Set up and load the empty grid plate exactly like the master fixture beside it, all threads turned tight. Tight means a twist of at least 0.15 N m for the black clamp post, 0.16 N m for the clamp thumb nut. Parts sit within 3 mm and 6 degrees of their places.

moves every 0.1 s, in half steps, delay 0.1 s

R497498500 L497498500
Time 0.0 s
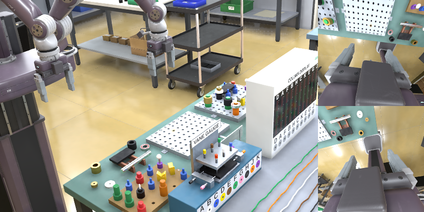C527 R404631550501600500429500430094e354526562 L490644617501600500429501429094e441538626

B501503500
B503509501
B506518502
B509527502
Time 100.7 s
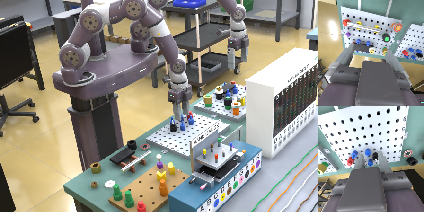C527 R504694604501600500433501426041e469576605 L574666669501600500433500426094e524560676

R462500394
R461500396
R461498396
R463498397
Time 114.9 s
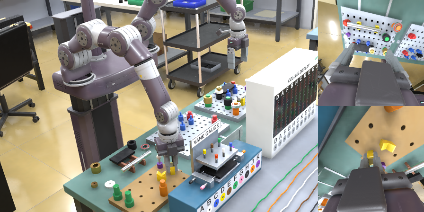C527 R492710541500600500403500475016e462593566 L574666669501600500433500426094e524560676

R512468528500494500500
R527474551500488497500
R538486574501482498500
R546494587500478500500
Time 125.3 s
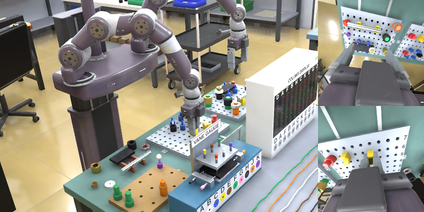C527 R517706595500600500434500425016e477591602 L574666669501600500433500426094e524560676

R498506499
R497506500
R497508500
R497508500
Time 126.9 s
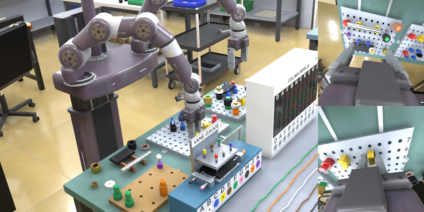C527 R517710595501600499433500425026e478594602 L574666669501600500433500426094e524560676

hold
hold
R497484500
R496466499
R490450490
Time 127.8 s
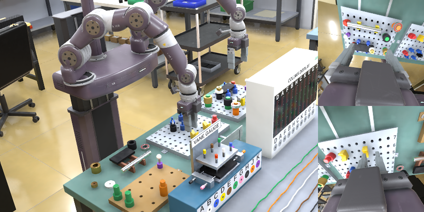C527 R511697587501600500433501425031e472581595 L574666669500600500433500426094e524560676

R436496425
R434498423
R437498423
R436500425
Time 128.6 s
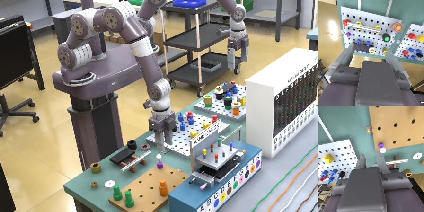C527 R485696555501600500433501426034e457577574 L574666669501600500433500426094e524560676

R481512479
R490508490
hold
R497500500
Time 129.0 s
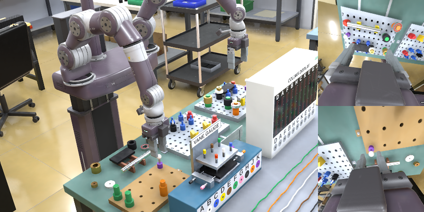C527 R481698551500600500433500426034e456578571 L574666669501600500433500426094e524560676

hold
hold
hold
R500516500
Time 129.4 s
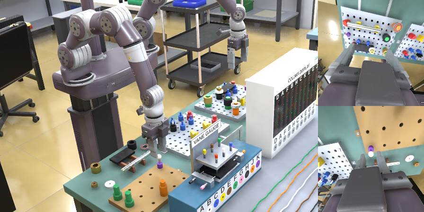C527 R481698551500600500433500426034e456579571 L574666669501600500433500426094e524560676

R500534500
R498546499
R498552499
R497542500
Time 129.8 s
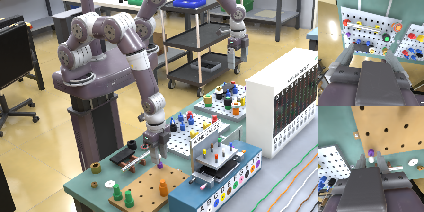C527 R482708550500600500433500426034e460587569 L574666669501600500433500426094e524560676

R496528502
R497512500
R497502500
hold
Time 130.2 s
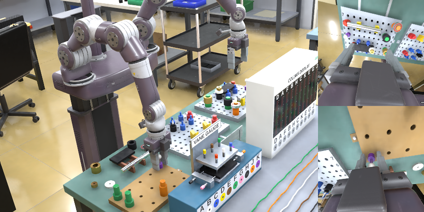C527 R482712551500600500433500426034e460590568 L574666669501600500433500426094e524560676

R497498500500502500466
hold
hold
hold
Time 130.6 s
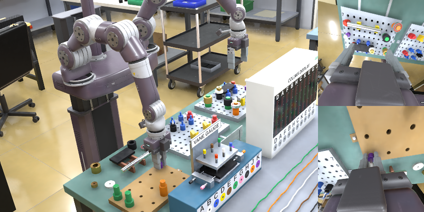C527 R482712551500600500432500426019e460590568 L574666669501600500433500426094e524560676

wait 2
R499484502
R499468504
R507456515
R517448532
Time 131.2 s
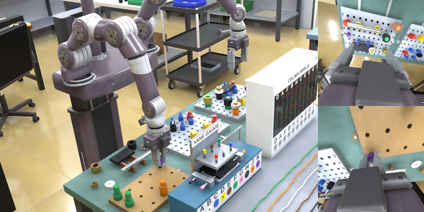C527 R482706552500600500432500426019e460585570 L574666669501600500433500426094e524560676

R532454555
R542466575500498500500
R549478587
R554488590
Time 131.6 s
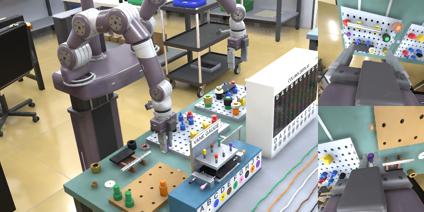C527 R492699567500600499433499426019e464579583 L574666669501600500433500426094e524560676

R552494589
R552498589
R551500590
R551498590
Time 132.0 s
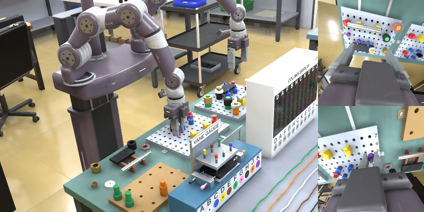C527 R504698587500600499433499426019e470580596 L574666669501600500433500426094e524560676

R552498592
R552498589
R552500589
R554500590
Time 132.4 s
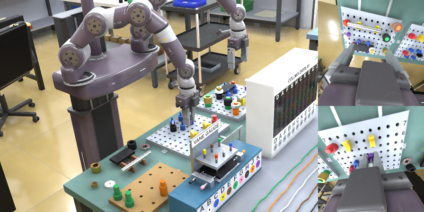C527 R516698607500600499433499426019e475583610 L574666669501600500433500426094e524560676

R554504590
R552510589
R543524577
R535534562
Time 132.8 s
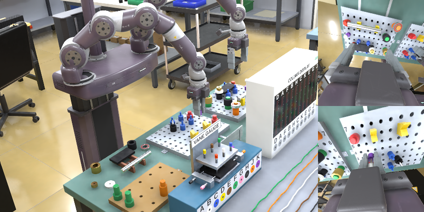C527 R527701626500600499433499426019e480592621 L574666669501600500433500426094e524560676

R520536537
R510530514
R500518503
hold
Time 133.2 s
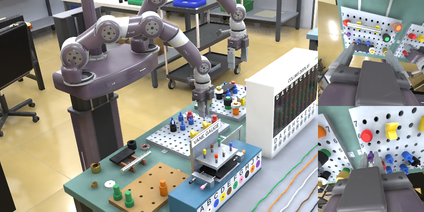C527 R530708631500600500433500426019e482600624 L574666669501600500433500426094e524560676

hold
hold
hold
R498502499
R498506499
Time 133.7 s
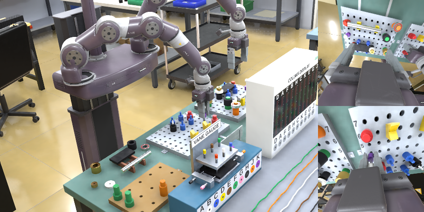C527 R530708631500600500433500426019e482600624 L574666669501600500433500426094e524560676

R497508500
R497508500
R497508500
R497508500
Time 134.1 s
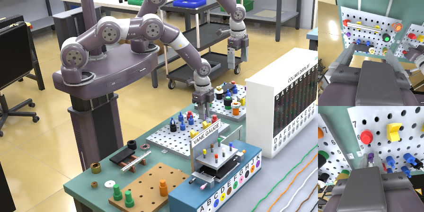C527 R530710631501600500433500426019e482602624 L574666669501600500433500426094e524560676

R497508500
R497510500
R497510500
R497508500
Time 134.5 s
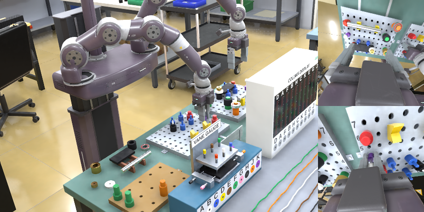C527 R530712631501600500433500426019e483603624 L574666669501600500433500426094e524560676

R497504500
R497500500498500499511
R497498500
hold
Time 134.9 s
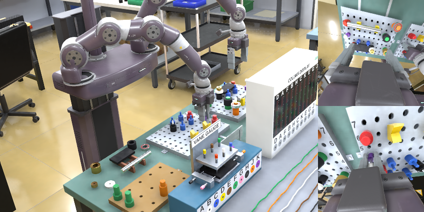C527 R530712631501600499433500426019e482603624 L574666669501600500433500426094e524561676

hold
hold
hold
hold
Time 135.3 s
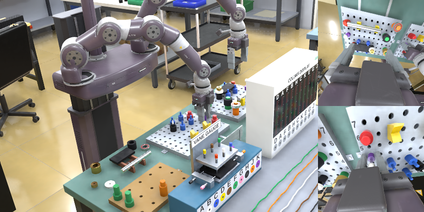C527 R530712631501600499433500426030e482603625 L574666669501600500433500426094e524560676

hold
R498482499
R497462500
R497438500
R493426495
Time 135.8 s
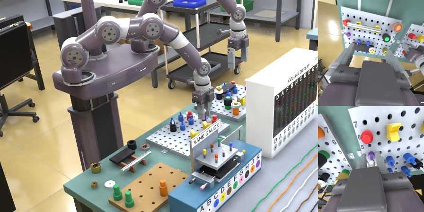C527 R530706631501600499433500426030e481597624 L574666669501600500433500426094e524560676

R476438468
R454462440502500501513
R443482422
R437492416
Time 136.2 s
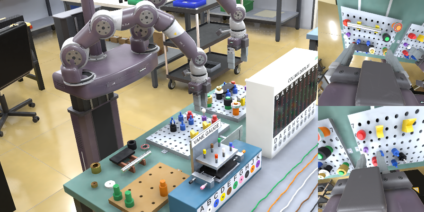C527 R524695622502600500433501426043e476584617 L574666669501600500433500426094e524560676

R439498417
R439500417
R436500415
R437498416
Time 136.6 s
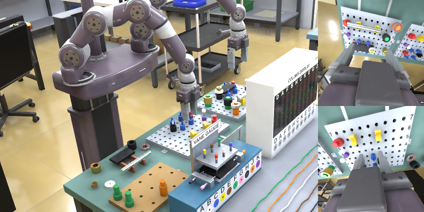C527 R511695604501600500433501426043e471578605 L574666669501600500433500426094e524560676

R437498413
R437500413
R436500415
R437500416
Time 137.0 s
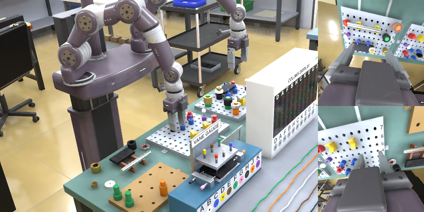C527 R497695585501600500433501426043e465575593 L574666669501600500433500426094e524560676

R439498417
R437500416
R438500414
R438500414
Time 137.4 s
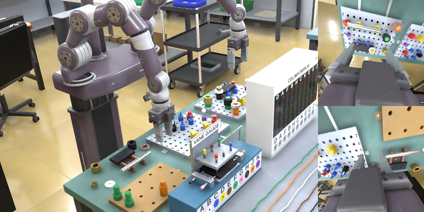C527 R484695566501600500433501426043e457574580 L574666669501600500433500426094e524560676

R437498416
R437498416499500502500
R437500413
R438500414
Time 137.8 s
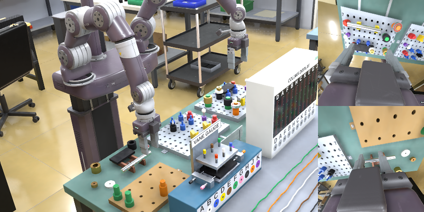C527 R471695547501600500433501426043e448575568 L574666669501600500433500426094e524560676

R438500414
R438500414
R438500414
R440500415
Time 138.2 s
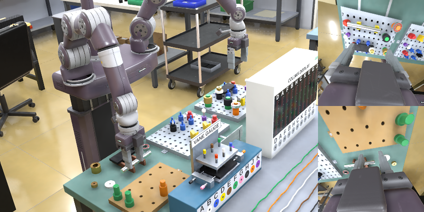C527 R458695528501600500433501426043e438577557 L574666669501600500433500426094e524560676

R444506423
R452512436
R469518458
R484520478
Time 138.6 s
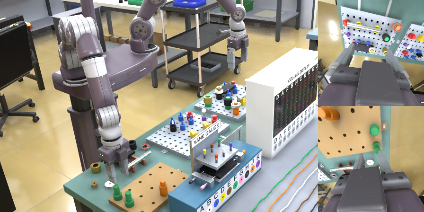C527 R447697513501600500433500426043e431583550 L574665669501600500433500426094e524560676

R494514491
R498504499
hold
hold
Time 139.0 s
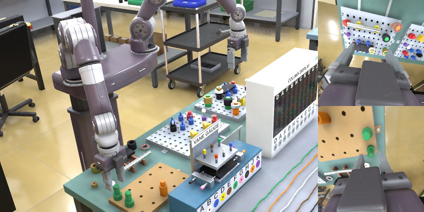C527 R445699511500600500433500426043e431585549 L574666669501600500433500426094e524560676

hold
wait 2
R500500503
hold
R499498502
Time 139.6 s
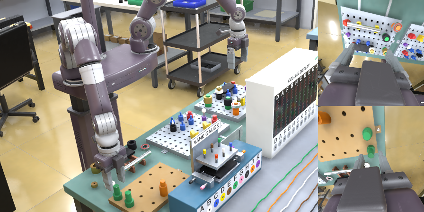C527 R446699511500600499433500426043e431585549 L574665669501600500433500426094e524560676

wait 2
R497514500
R497530500
R500542500
R500548500
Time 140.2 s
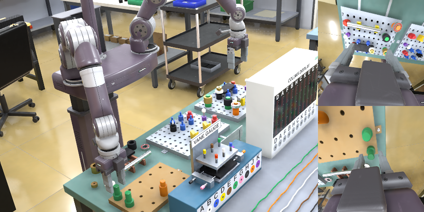C527 R446704511500600500433500426043e432590547 L574665669501600500433500426094e524560676

R497538500
R497524500
R499510502
hold
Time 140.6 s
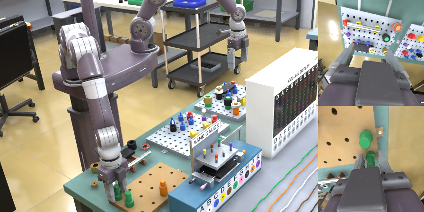C527 R445712511500600500433500426043e432595545 L574665669501600500433500426094e524560676

hold
R499498502500500500460
R499498502500500500460
R499498502500500500460
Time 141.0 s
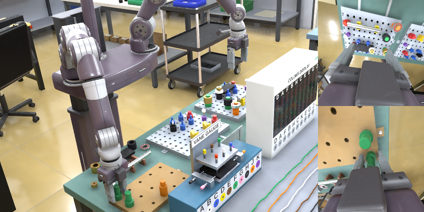C527 R446712511500600500433500426030e432595545 L574665669501600500433500426094e524560676

R499498502500500500490
R499498502500500500490
R497498500501500498490
hold
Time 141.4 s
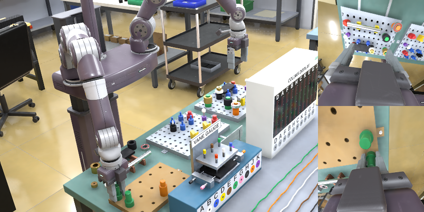C527 R445712511500600500433500426029e432595545 L574665669501600500433500426094e524560676

hold
hold
hold
R499484502
R500468503
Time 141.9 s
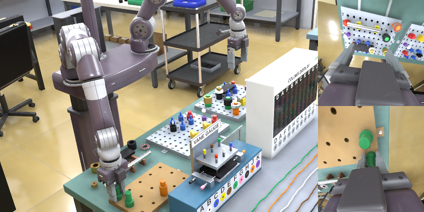C527 R445711511501600500433500426029e432594546 L574666669501600500433500426094e524560676

R506458519
R514454539
R523462563
R533474585
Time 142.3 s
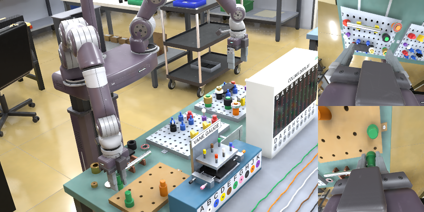C527 R449702519501600500433500426029e434584551 L573665669501600500433501426094e524560676

R536486594500500500500
R538494598
R538498598
R538498598
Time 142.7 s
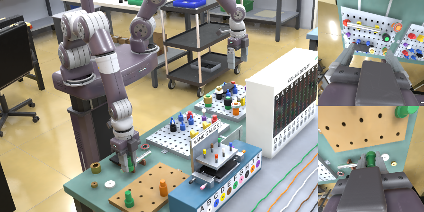C527 R458700540500600499433499426029e442578562 L574666669501600500433500426094e524560676

R536498597
R536498597
R536500597502500501500
R537500596
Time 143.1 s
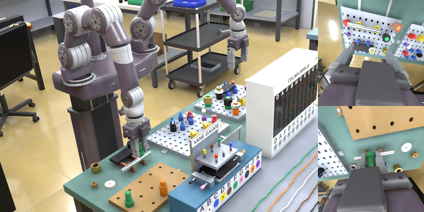C527 R466700562500600499433499426029e452575574 L574666669501600500433500426094e524560676

R537500596
R538498598
R538500598501500498500
R535506596
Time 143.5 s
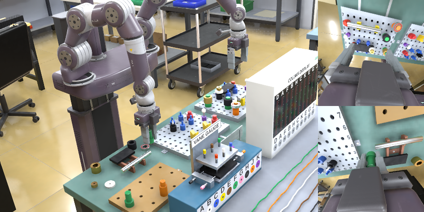C527 R475700583500600499433499426029e460575590 L574666669501600500433500426094e524560676

R531514584
R526524570
R516528543
R506526519500500500500
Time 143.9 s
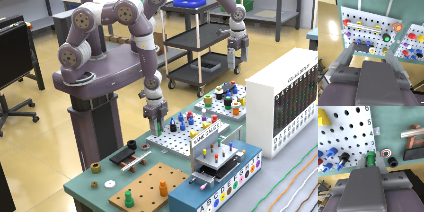C527 R481705598500600499433500426029e467579601 L574666669501600500433500426094e524560676

R501516506
hold
hold
hold
R499500502501500498500
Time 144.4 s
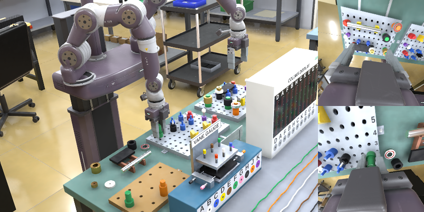C527 R481707599500600499433499426029e468581602 L574666669501600500433500426094e524560676

R499506502
R499508502503500500500
R497508500
R496508499501500498500
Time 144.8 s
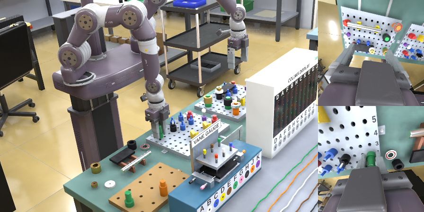C527 R482709599500600501433500426029e468583601 L574666669501600500433500426094e524560676

R497510500
R499512502
R498516503
R498514503
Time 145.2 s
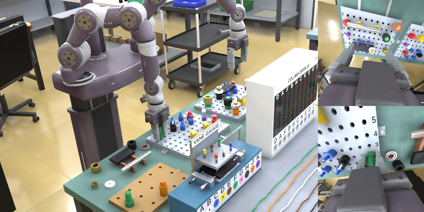C527 R482710598501600500433501426029e469584601 L574666669501600500433500426094e524561676

R498514503
hold
R498504503
R498500503500500500511
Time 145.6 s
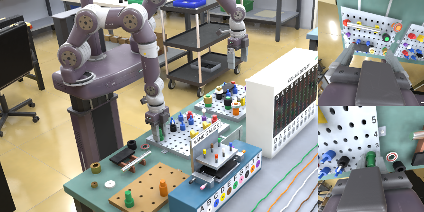C527 R482711598501600500433501426029e469585601 L574666669501600500433500426094e524561676

hold
hold
hold
hold
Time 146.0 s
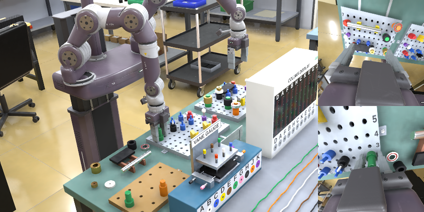C527 R482711599501600500433501426040e469585601 L574666669501600500433500426094e524560676

hold
R498498499
R498498499
hold
hold
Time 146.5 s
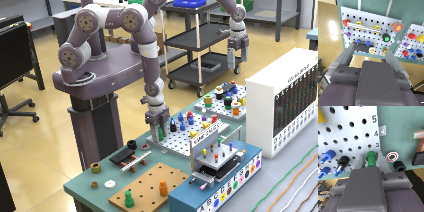C527 R482711599501600500433501426040e469585601 L574666669501600500433500426094e524560676

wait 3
R496480499
R497460498e497462498 Le498502499
R494440491e489444495 Le500504500
R491432479
